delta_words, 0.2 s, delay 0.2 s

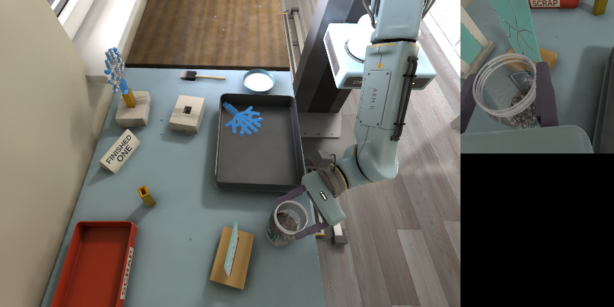R 112 479 170, -90 22 -37, -38 -1 92, 61. Base. Camera 614, 1 86 51, 100 -1 0

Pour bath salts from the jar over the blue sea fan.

R left 3 up 44 away 50 tipnear 3 cw 8 tipright 10 close 9
